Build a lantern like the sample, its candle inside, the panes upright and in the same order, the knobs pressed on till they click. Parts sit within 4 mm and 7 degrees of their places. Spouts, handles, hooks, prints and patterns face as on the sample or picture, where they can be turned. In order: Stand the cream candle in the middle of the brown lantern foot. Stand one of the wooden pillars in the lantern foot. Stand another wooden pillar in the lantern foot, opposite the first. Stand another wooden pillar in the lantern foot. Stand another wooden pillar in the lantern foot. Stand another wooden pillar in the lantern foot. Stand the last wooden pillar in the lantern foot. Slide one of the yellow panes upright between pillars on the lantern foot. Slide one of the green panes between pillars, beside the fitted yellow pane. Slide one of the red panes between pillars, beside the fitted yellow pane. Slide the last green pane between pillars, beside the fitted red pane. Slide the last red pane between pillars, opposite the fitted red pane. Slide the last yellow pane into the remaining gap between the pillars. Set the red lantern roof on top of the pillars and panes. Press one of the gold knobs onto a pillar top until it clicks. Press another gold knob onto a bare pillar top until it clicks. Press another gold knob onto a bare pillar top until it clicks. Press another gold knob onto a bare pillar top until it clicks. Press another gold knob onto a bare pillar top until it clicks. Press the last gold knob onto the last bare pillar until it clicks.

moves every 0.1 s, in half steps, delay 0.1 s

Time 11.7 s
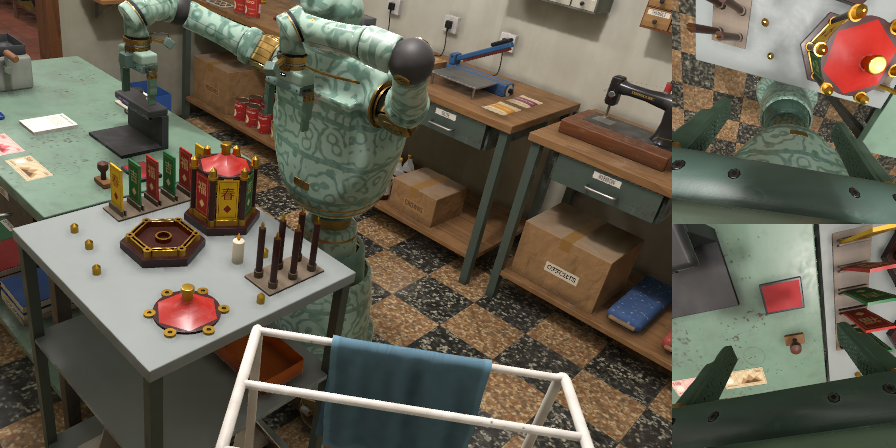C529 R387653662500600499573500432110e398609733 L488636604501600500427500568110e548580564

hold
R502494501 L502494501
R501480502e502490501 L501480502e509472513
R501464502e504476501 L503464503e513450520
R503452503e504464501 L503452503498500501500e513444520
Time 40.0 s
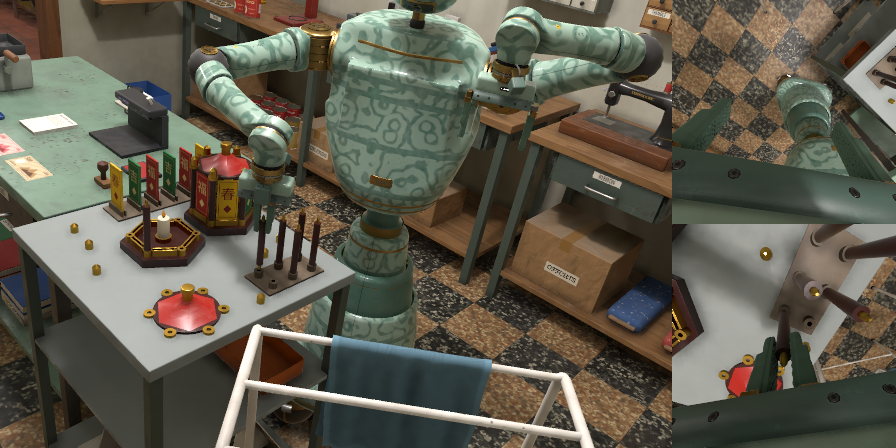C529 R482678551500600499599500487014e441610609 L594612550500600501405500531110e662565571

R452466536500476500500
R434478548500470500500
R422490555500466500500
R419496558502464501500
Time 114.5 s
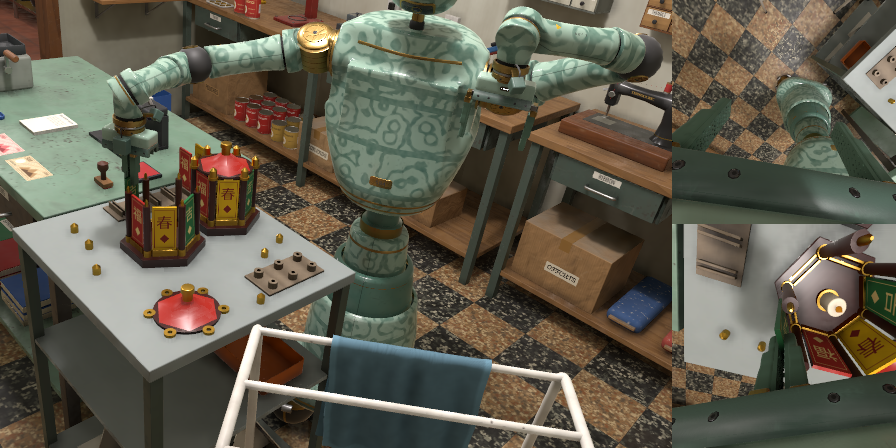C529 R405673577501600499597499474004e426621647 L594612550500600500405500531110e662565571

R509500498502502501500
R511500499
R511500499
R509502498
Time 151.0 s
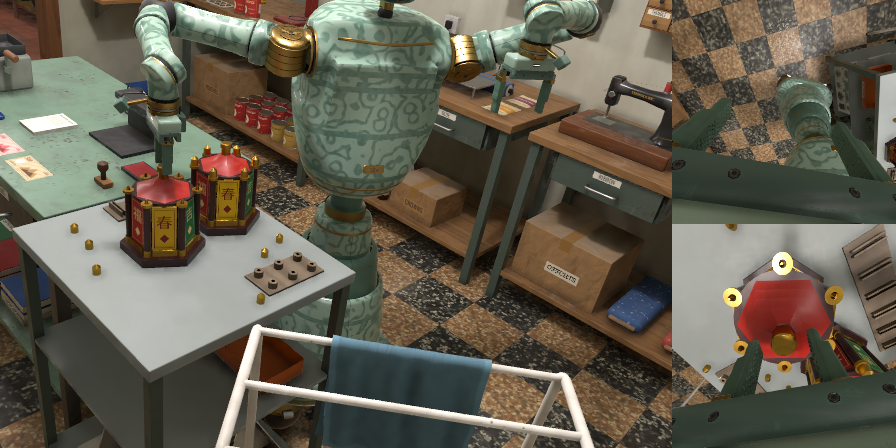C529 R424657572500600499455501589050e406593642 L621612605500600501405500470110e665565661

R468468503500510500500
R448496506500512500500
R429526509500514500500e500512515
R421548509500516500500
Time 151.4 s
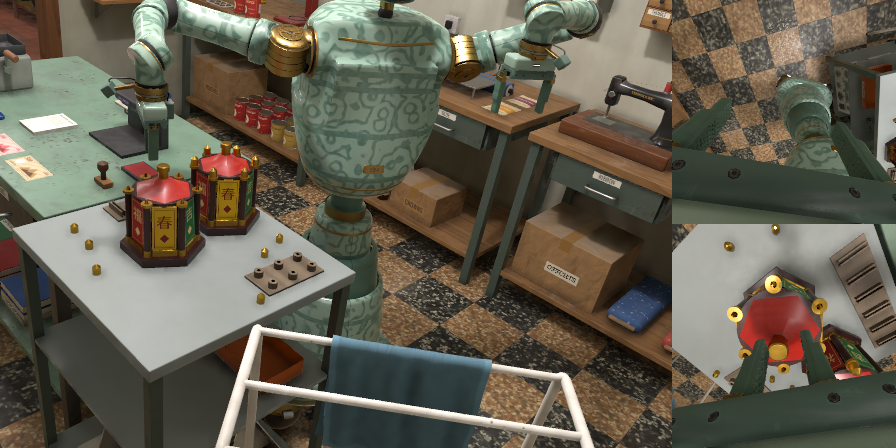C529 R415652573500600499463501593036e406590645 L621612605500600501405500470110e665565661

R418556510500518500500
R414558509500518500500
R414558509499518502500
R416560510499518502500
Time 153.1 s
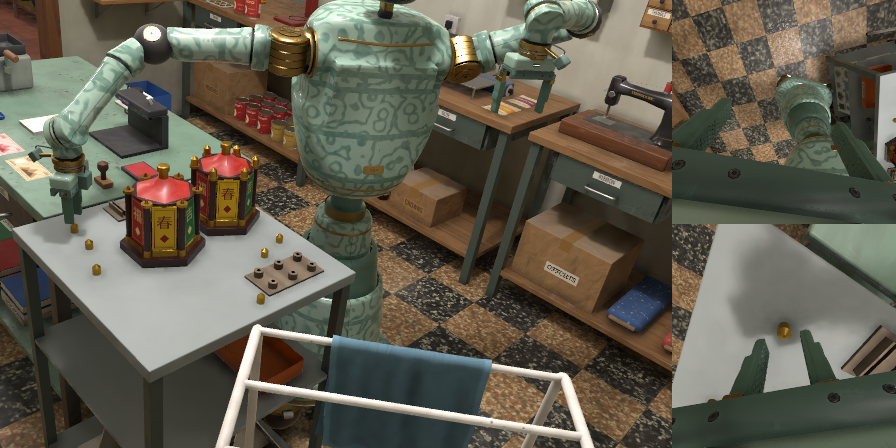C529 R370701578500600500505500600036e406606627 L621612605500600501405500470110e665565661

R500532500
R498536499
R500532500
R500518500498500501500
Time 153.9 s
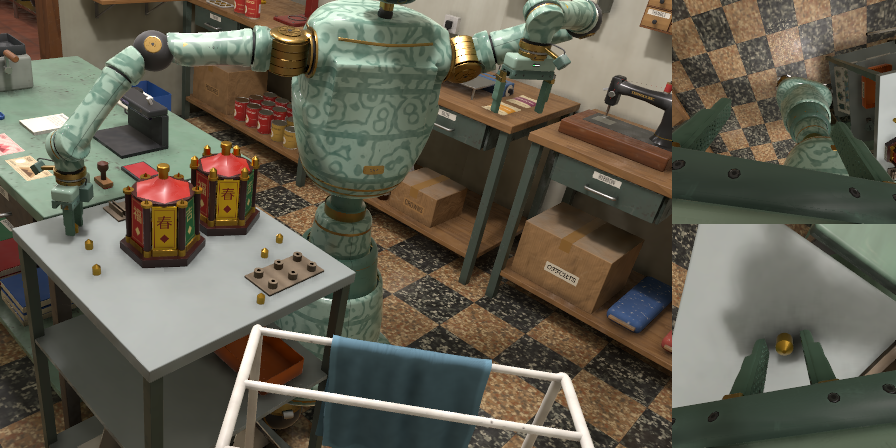C529 R370709578500600499505501600036e407608620 L621612605500600501405500470110e665565661

hold
hold
hold
R502490501
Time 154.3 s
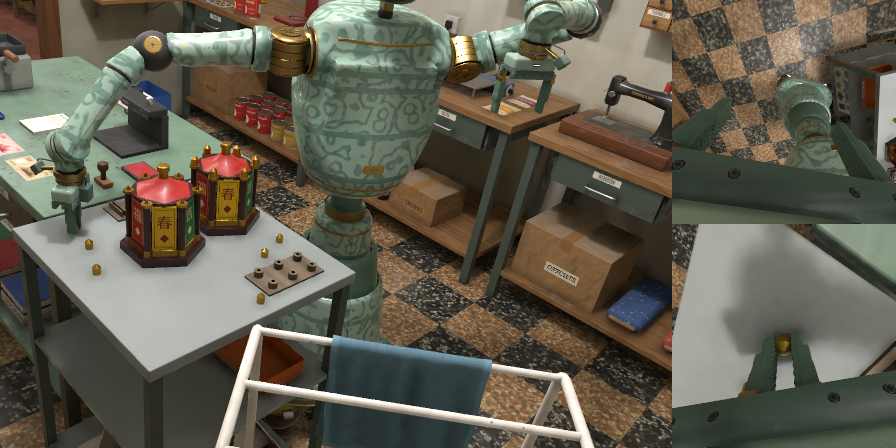C529 R370709578500600499505501600016e407608620 L621612605500600501405500470110e665565661

R502478501
R508462502
R517450505
R535438508
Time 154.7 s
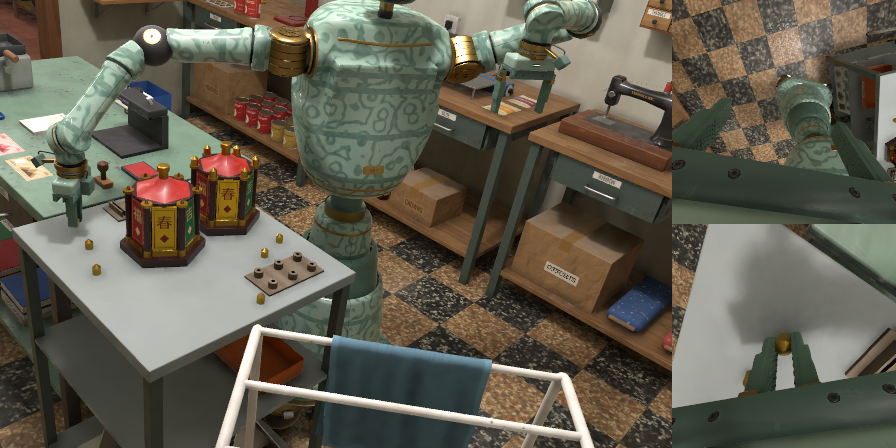C529 R371703578499600499505501600016e406607625 L621612605500600501405500470110e665565661

R556426509
R565422512
R571424514
R573428514
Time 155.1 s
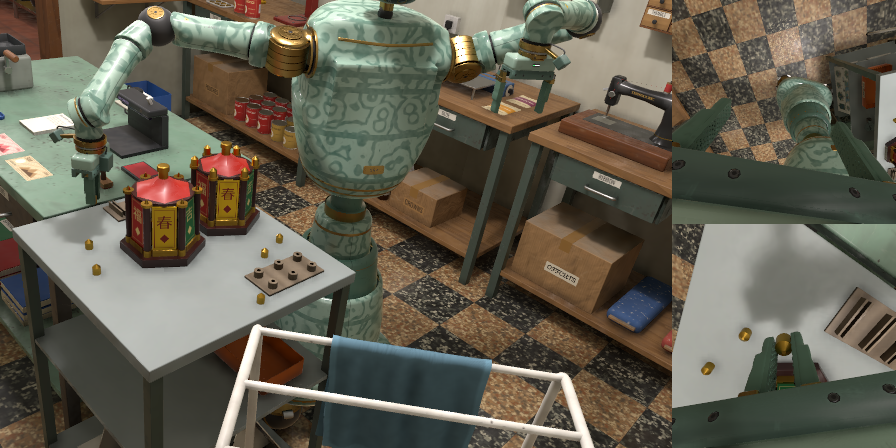C529 R383687580499600498505502600016e405599640 L621612605500600501405500470110e665565661

R573428512
R573428512e509468536
R575430515e510470532
R568440515e509472526
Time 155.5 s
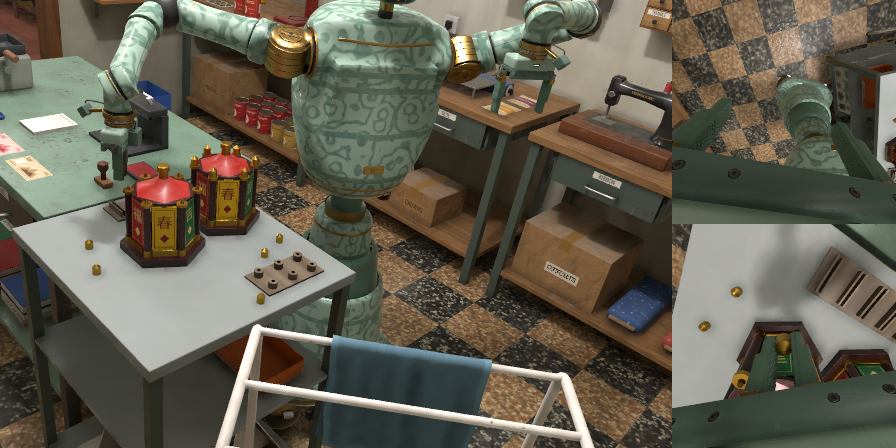C529 R401669583498600498505502600016e407589652 L621612605500600501405500470110e665565661

R561454513503502497500e508476517
R543486508
R526512503
R512516501
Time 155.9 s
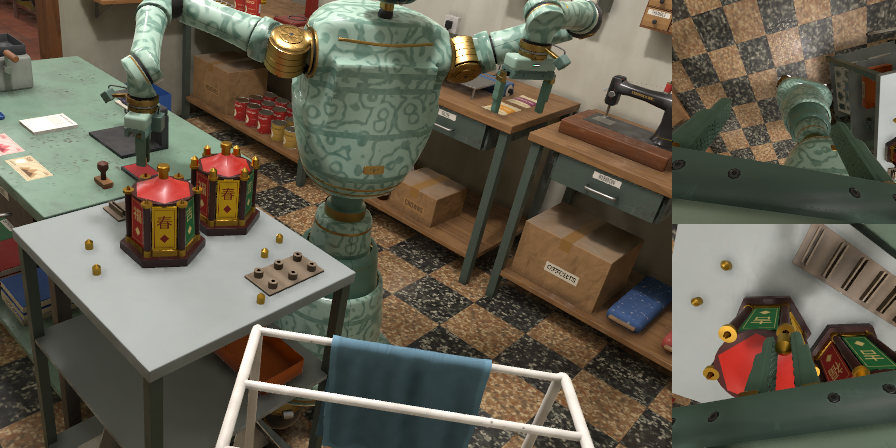C529 R410664585499600499506501600016e409586654 L622612605500600501405500470110e665565661

hold
hold
hold
hold
R500506500498500499500
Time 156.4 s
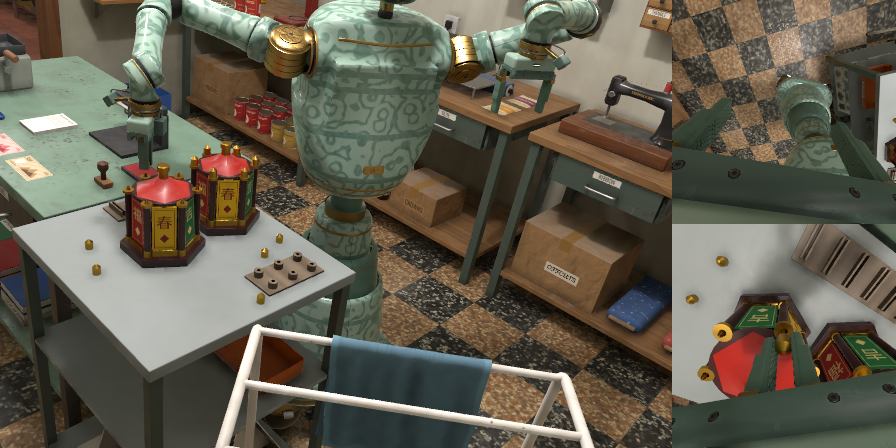C529 R411665585500600500506500600016e408586654 L621612605500600501405500470110e665565661

R498512499
R500512500
R500514500
R499514502
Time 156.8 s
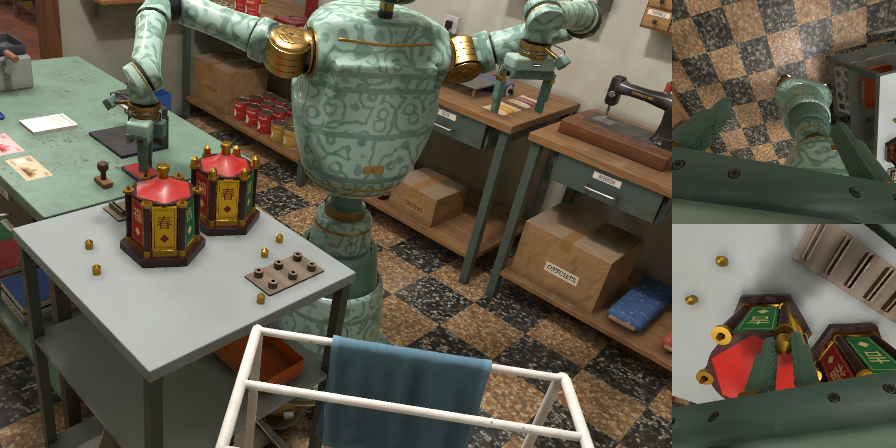C529 R411668585500600499506501600016e408587653 L621612605500600501405500470110e665565661

R499514502
R500514500
R500514500
R499520502
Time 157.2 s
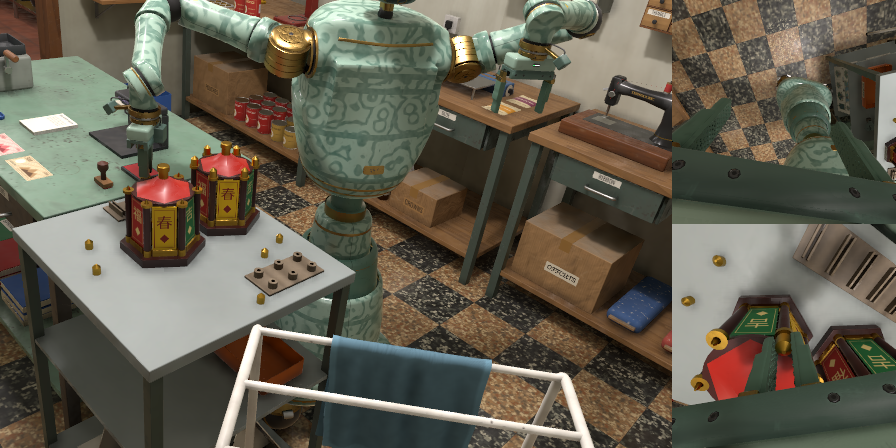C529 R410670585500600499506501600016e408588653 L622612605500600500405500470110e665565661

R500524500
hold
hold
R498514501
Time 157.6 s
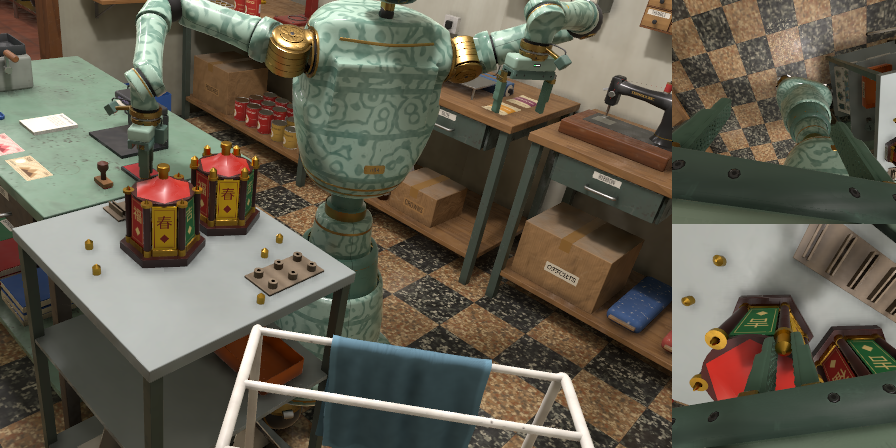C529 R411670585499600498506502600016e408588652 L622612605500600500405500470110e665565661

R498506501
R498504501
hold
hold
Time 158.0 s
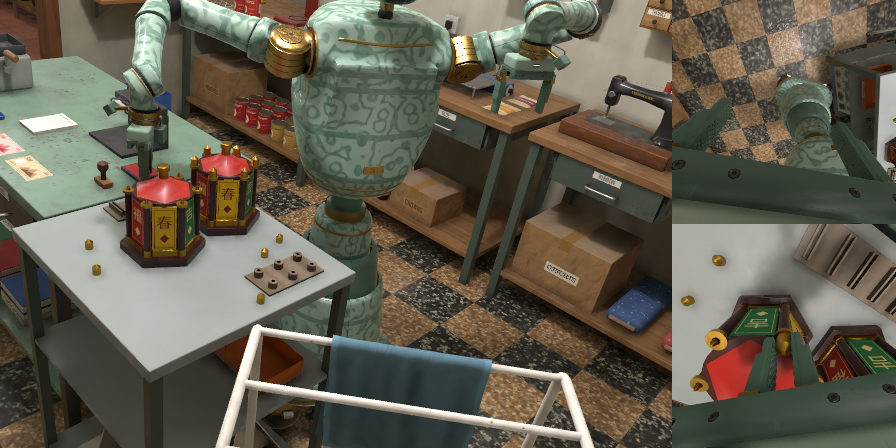C529 R411670585500600499506501600016e408587653 L621612605500600501405500470110e665565661

R500500500500500500500
hold
hold
hold
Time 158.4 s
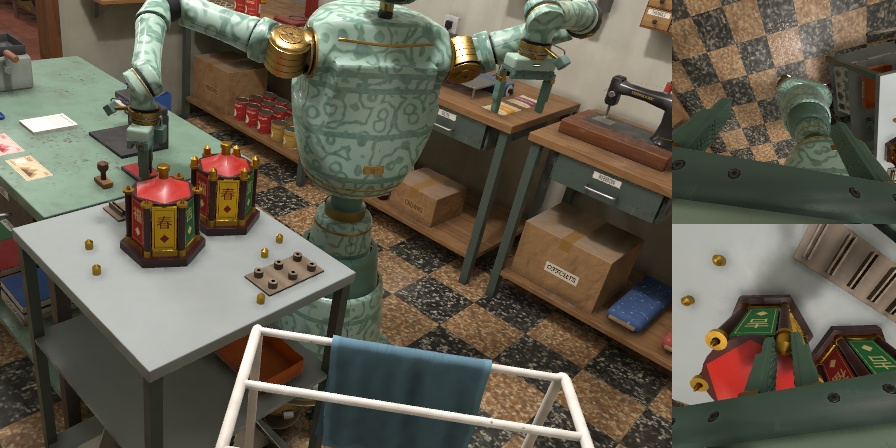C529 R411670585500600498506502600016e408587653 L621612605500600501405500470110e665565661

R500500500500500500516
hold
hold
hold
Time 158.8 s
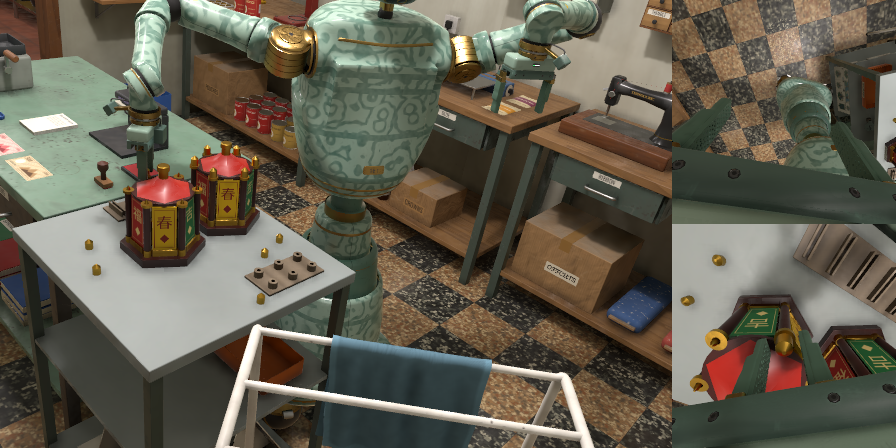C529 R410671585500600499506501600032e408587652 L621612605500600501405500470110e665565661

R499494502
R499484502
R498476501
R491472502
R481476501502500501503
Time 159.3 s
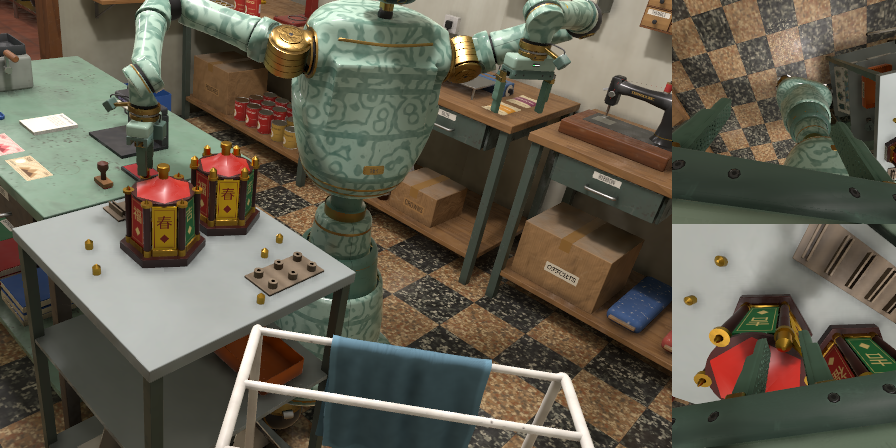C529 R410668585500600498506502600032e408586653 L621612605500600501405500470110e665565661

R468496501
R460512503
R465518500
R467526493e494520492
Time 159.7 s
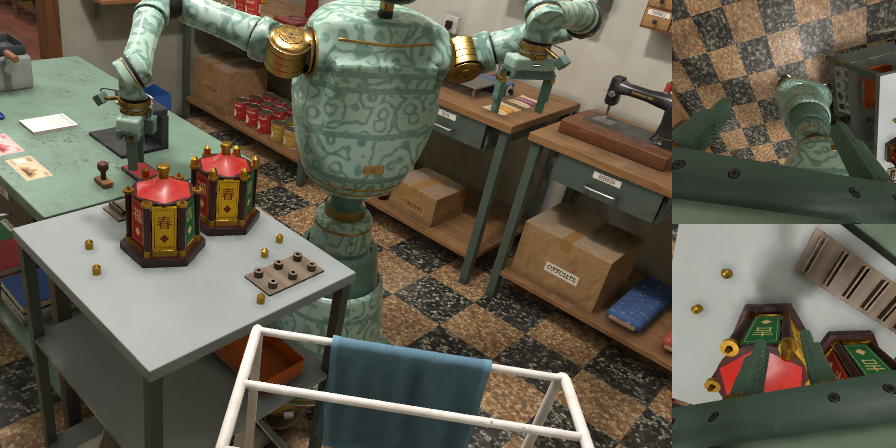C529 R404666586500600499506501600035e408586654 L621612605500600501405500470110e665565661

R458544480e489532472
R452556465
R456558456
R466550457
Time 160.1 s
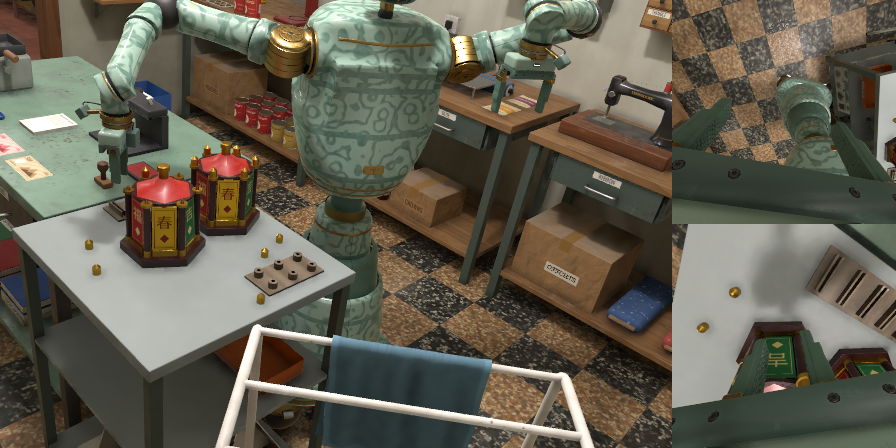C529 R395675581501600499506501600035e406592647 L621612605500600500405500470110e665565661

R480534469
R486526475
R483530470
R480544461
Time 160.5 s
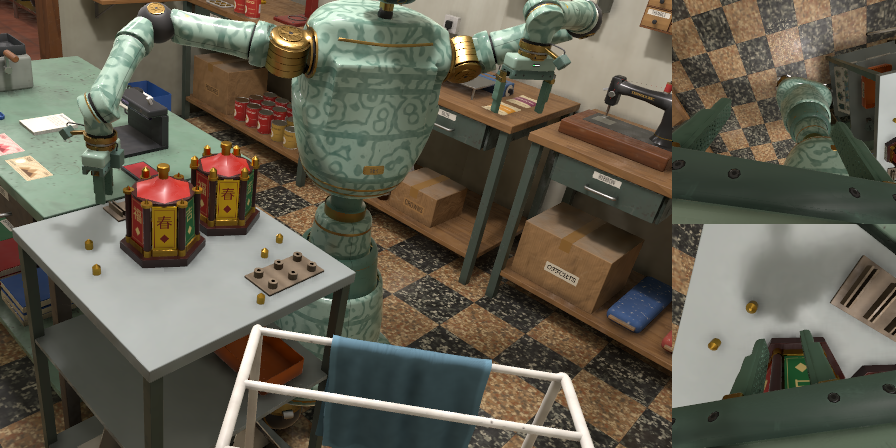C529 R389684574501600500506500600035e405597637 L621612605500600501405500470110e665565661

R476560452
R477564456
R485552473
R493536488
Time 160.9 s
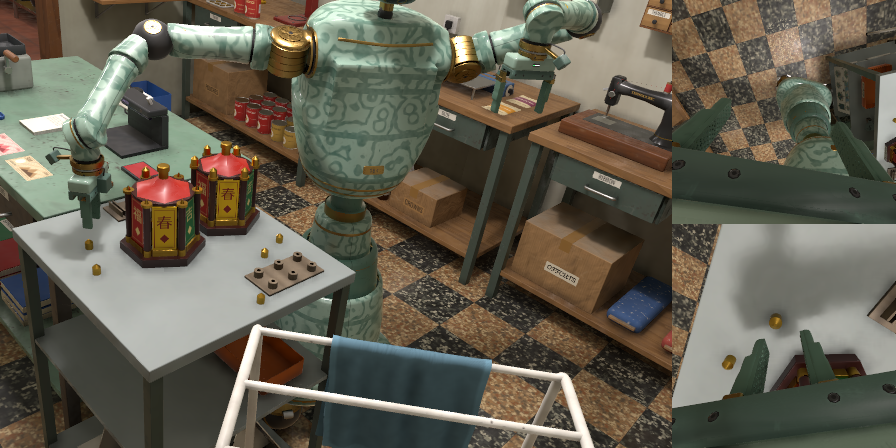C529 R384696564501600500506500600035e407604622 L621612604500600501405500470110e665565661

hold
R500504500
hold
hold
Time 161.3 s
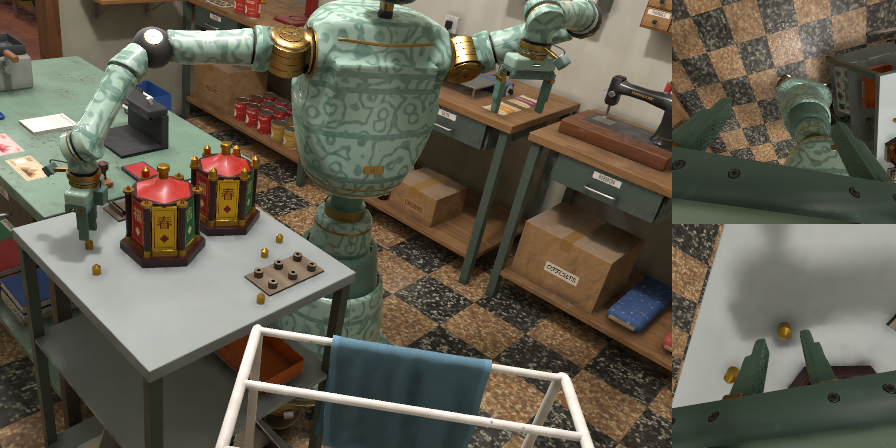C529 R383701563500600499506501600035e408606618 L621612605500600501405500470110e665565661

hold
R500514500
R500530500
R500536500
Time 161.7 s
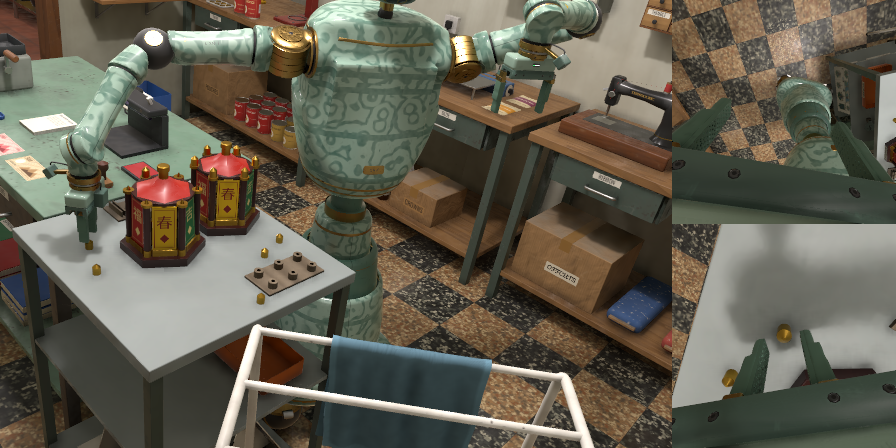C529 R383704563500600499506501600035e408606617 L621612605500600501405500470110e665565661

R499532502
R499518502
R500504500
hold
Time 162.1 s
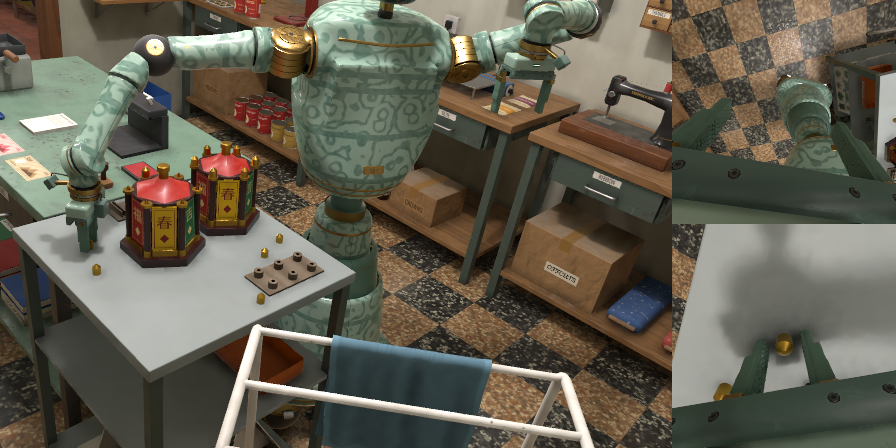C529 R383709563500600499506501600035e410609613 L621612605500600501405500470110e665565661

R500498500500500500465
hold
hold
hold
R500496500
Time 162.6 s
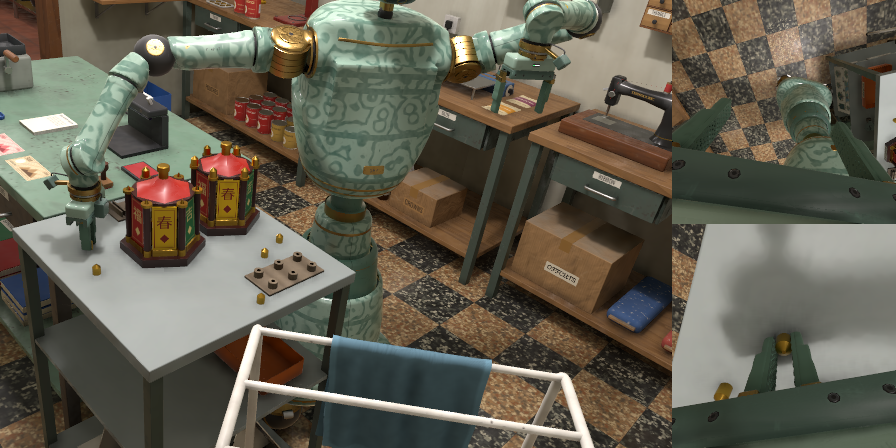C529 R383709563500600499506501600016e410609613 L621612605500600501405500470110e665565661

R500482500
R502462501
R503436503
R505416504
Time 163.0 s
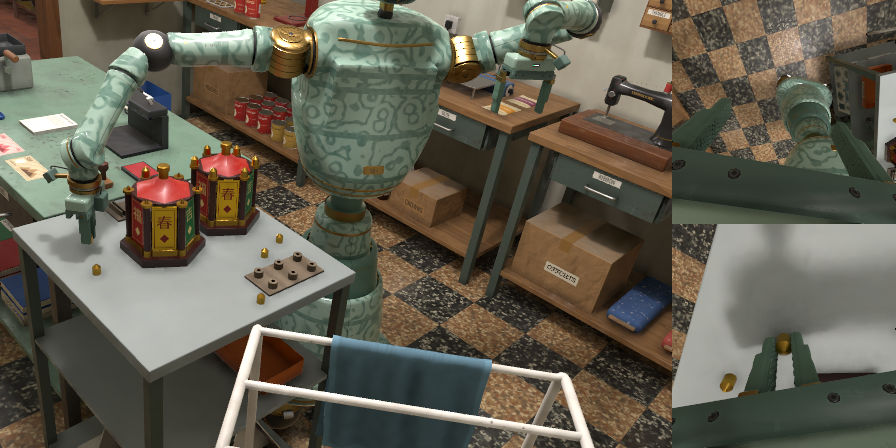C529 R383703563500600499506501600016e409607616 L621612605500600501405500470110e665565661

R512406503e486480556
R519404505
R527406506
R535414508
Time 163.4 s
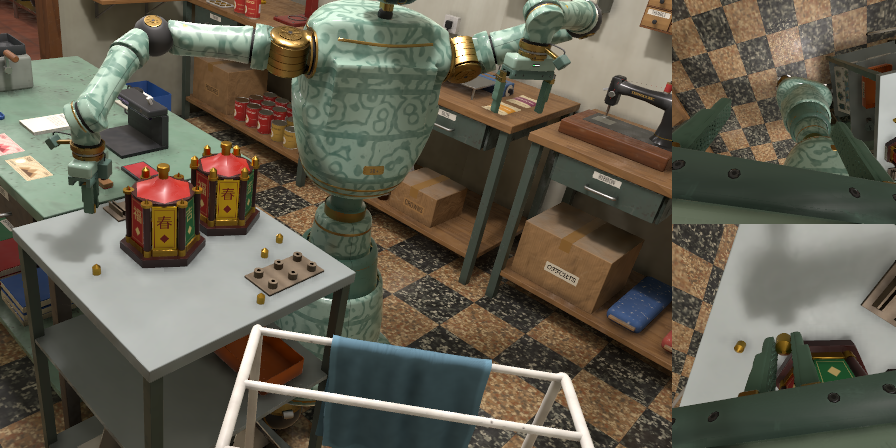C529 R387682563500600499506501600016e406602628 L621612605500600501405500470110e665565661

R537434508
R535454508
R531468507
R527478506
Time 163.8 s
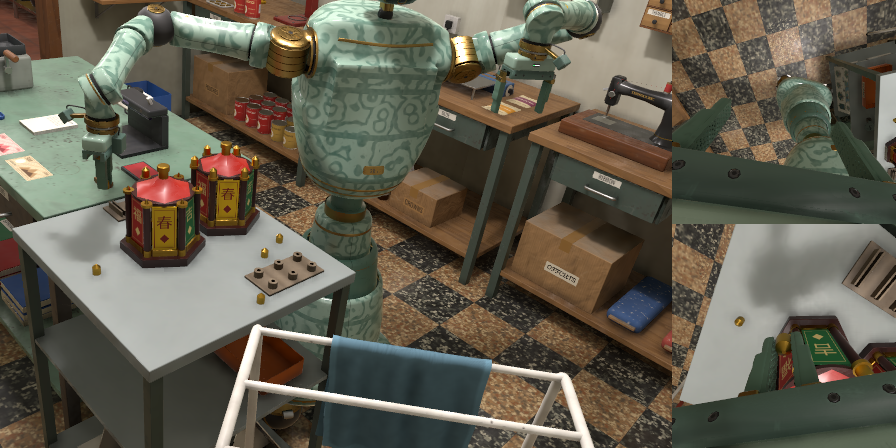C529 R394669565500600499506501600016e405597635 L621612605500600501405500470110e665565661

R539474509
R551470510500500500500
R543488508e499500510
R527510506
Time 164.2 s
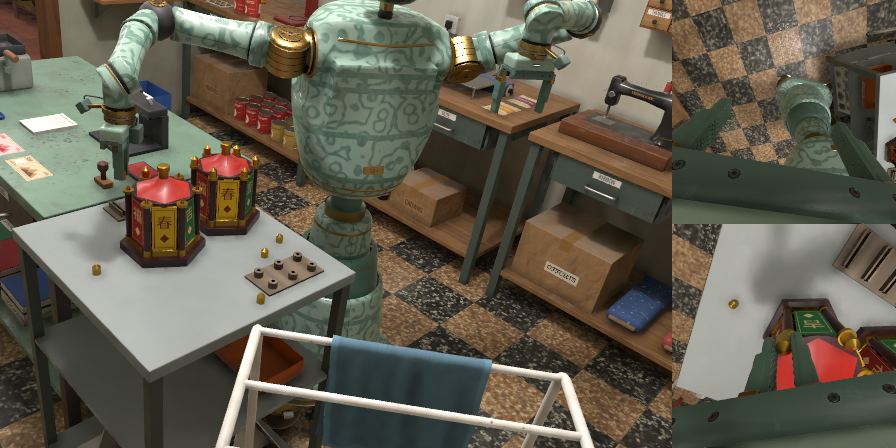C529 R403663567499600499506501600016e406595638 L621612605500600501405500470110e665565661

R512512501
hold
R499500502
R501500502
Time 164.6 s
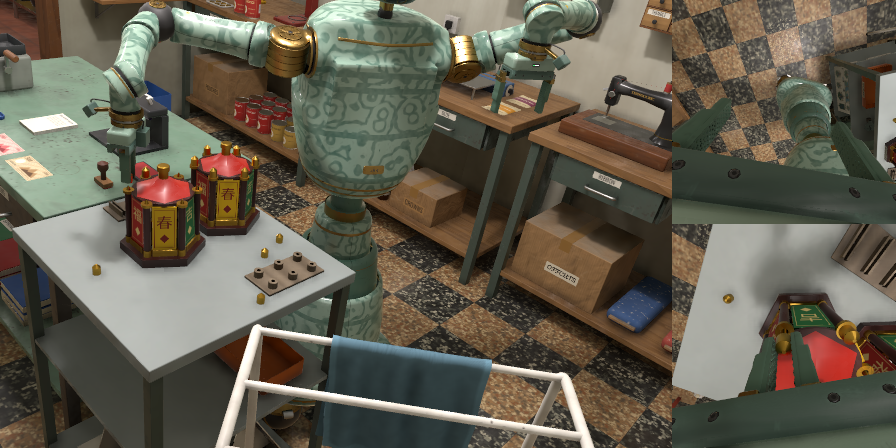C529 R406665567500600499506501600016e405596638 L621612605500600501405500470110e665565661

hold
R500506500
R500510500
R500512500
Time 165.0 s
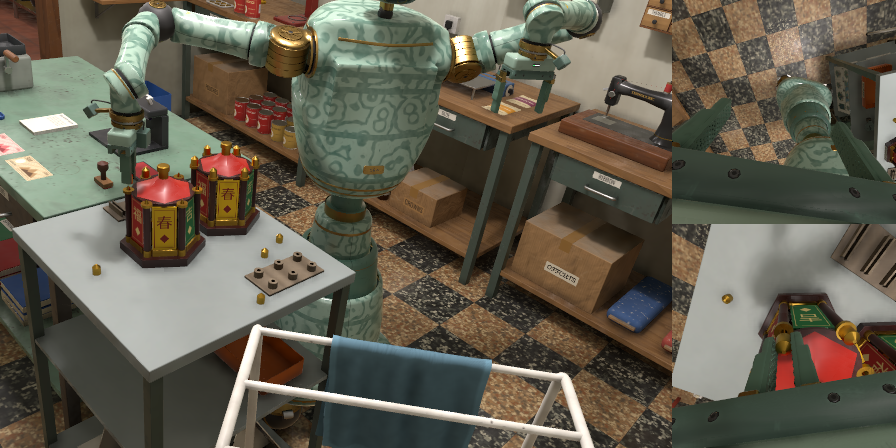C529 R406666567500600499506501600016e405596638 L621612605500600501405500470110e665565661

R499514502
R499514502
R500514500
R500514500
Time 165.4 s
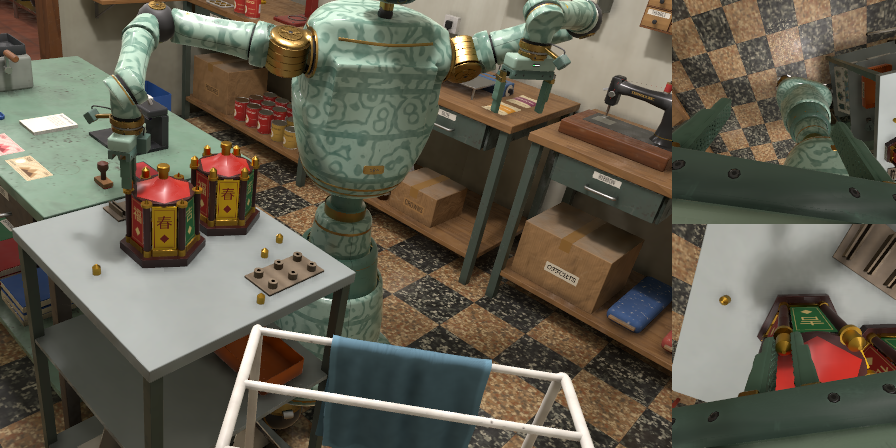C529 R406669567500600499506501600016e405596638 L621612605500600501405500470110e665565661

R500514500
R499520502
R499526502
hold
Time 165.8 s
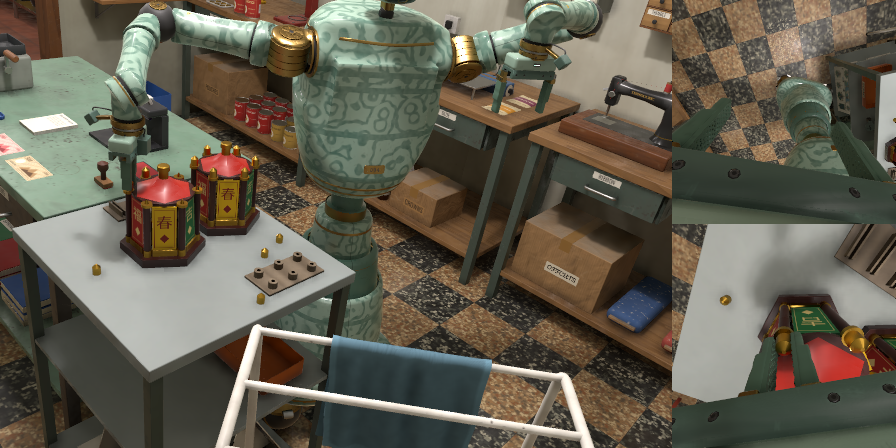C529 R406670567499600498506502600016e405596637 L622612605500600500405500470110e665565661

hold
R498516501
R498508501
R499506502502500499500
hold
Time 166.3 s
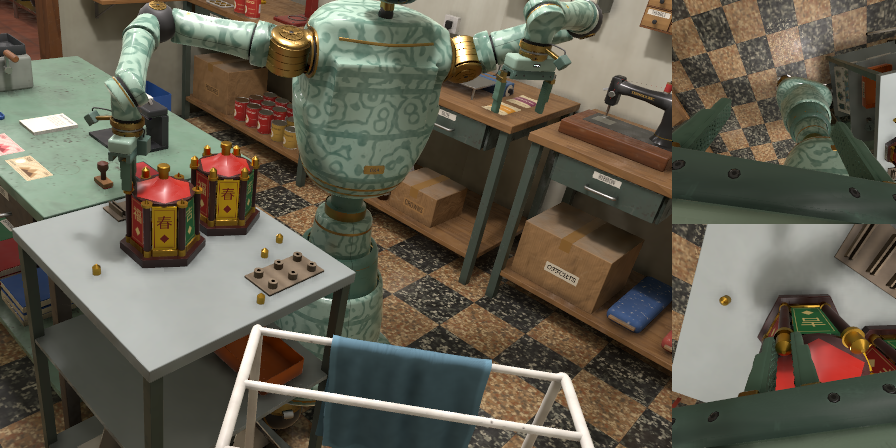C529 R406670567500600499506501600016e405596638 L622612605500600501405500470110e665565661

hold
R500500500500500500500
hold
hold
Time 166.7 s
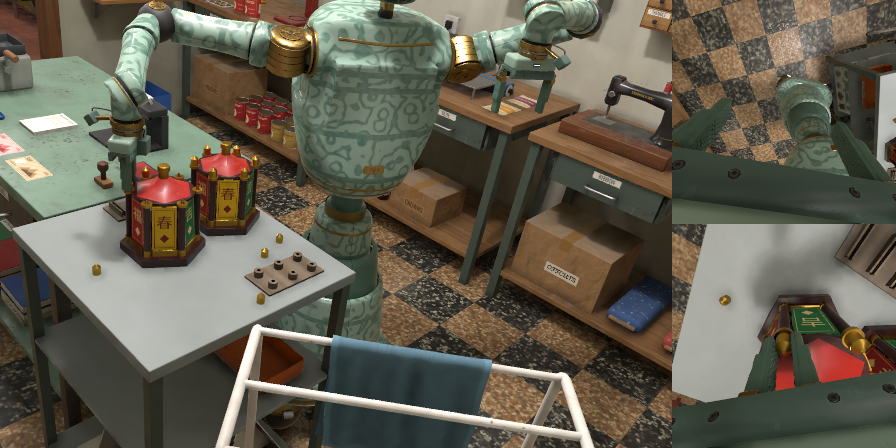C529 R406670567500600499506501600016e405596638 L621612605500600501405500470110e665565661

hold
R500500500500500500516
hold
hold
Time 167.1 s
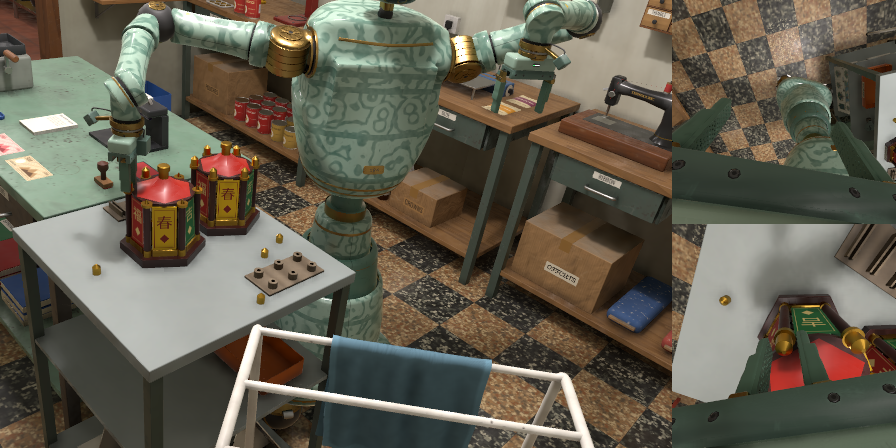C529 R406670567500600499506501600032e405596638 L621612605500600501405500470110e665565661

hold
R499498502
R499490502
R499480502
R500472500502500499500
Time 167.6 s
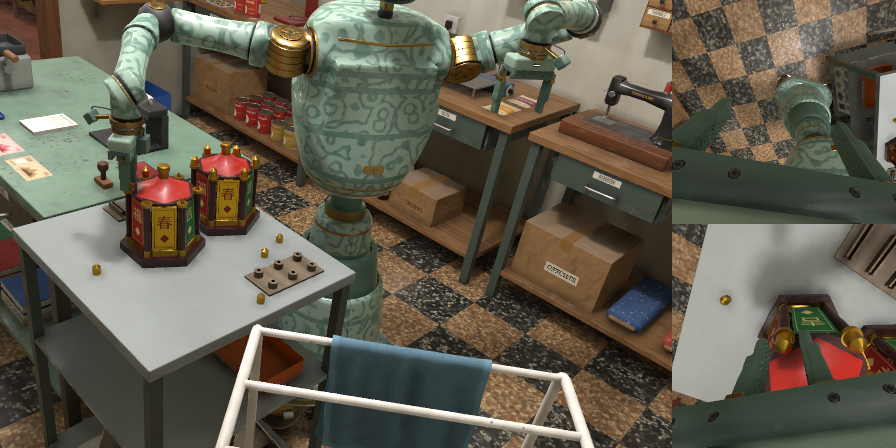C529 R406669567500600499506501600032e405596638 L621612605500600501405500470110e665565661

R499468496502500499503
R493466475500500500500
R483468456
R478482446
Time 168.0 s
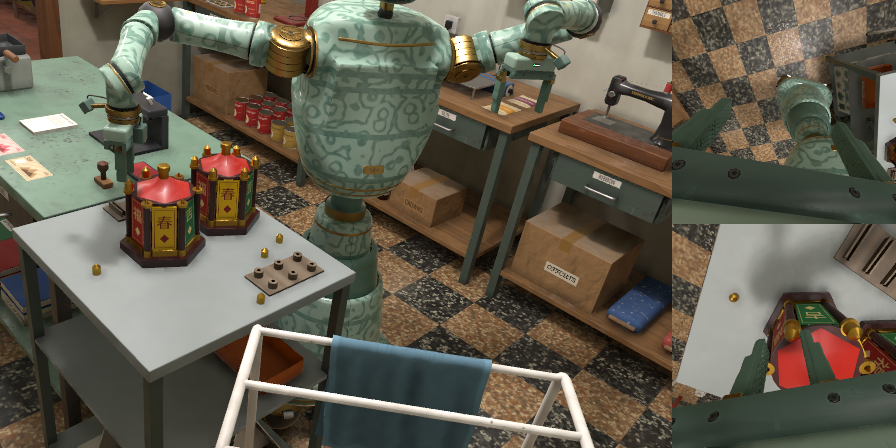C529 R404661564500600499506501600035e405595636 L621612605500600501405500470110e665565661

R478498444
R485506456
R488510468
R487520465
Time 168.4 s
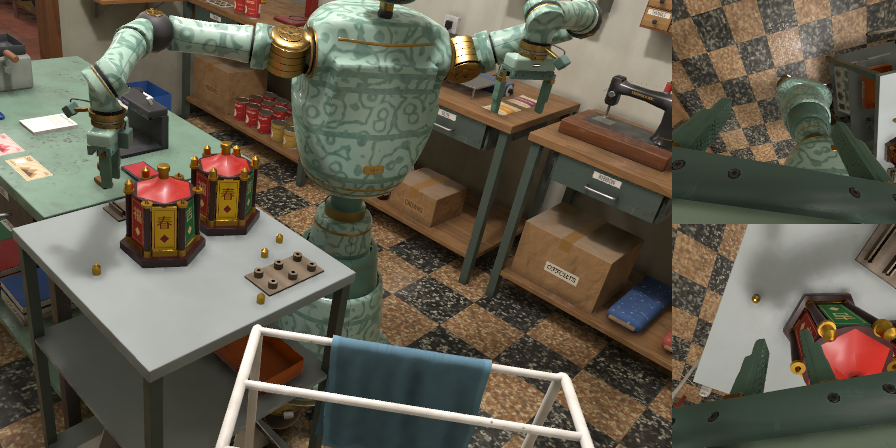C529 R400661553501600500506500600035e406598626 L621612604500600501405500470110e665565661

R483536456
R483558451
R483580458
R488592470
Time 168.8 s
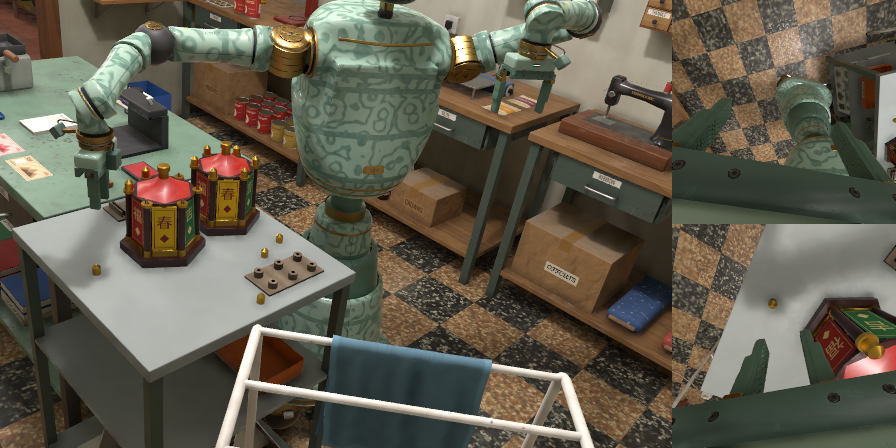C529 R397671543501600500506500600035e409602615 L621612605500600501405500470110e665565661

R493596481
R496594493
R497588497
R498570499
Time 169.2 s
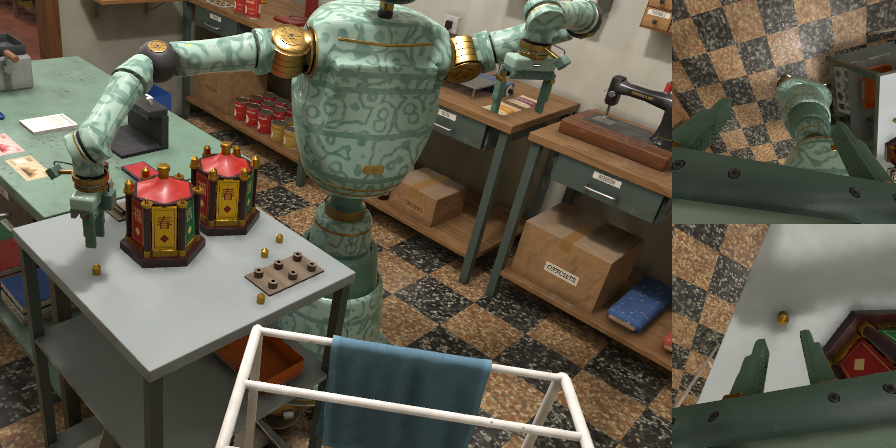C529 R395692539501600500506500600035e413609605 L621612605500600501405500470110e665565661

R499548502
R499524502
R500508500
hold
